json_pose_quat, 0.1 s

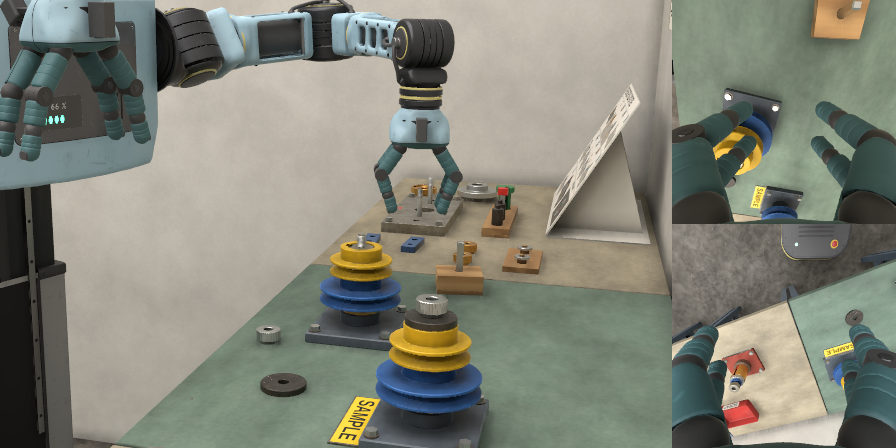R 355 -206 1173, 0 0 -100, 0 100 0, 112, tips 19 -66 131, 19 66 131, -19 66 131, -19 -66 131. L 402 354 1022, 0 -1 -100, 83 56 -1, 54, tips 19 35 131, 19 -35 131, -19 -35 131, -19 35 131. Base. Camera 1060 -793 1302, -55 80 -23, 82 57 1
{"right": {"position": [0.355, -0.206, 1.173], "rotation": [0.000, 0.000, -1.000, -0.001], "gripper": 0.112, "thumb": [0.019, -0.066, 0.131], "index": [0.019, 0.066, 0.131], "middle": [-0.019, 0.066, 0.131], "ring": [-0.019, -0.066, 0.131]}, "left": {"position": [0.402, 0.354, 1.022], "rotation": [0.002, 0.468, 0.884, -0.006], "gripper": 0.054, "thumb": [0.019, 0.035, 0.131], "index": [0.019, -0.035, 0.131], "middle": [-0.019, -0.035, 0.131], "ring": [-0.019, 0.035, 0.131]}, "base": [0.000, 0.000, 0.000]}

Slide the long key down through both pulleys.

{"left": {"position": [0.411, 0.431, 1.003], "rotation": [0.000, 0.479, 0.878, 0.000], "gripper": 0.055, "index": [0.019, -0.036, 0.131]}}
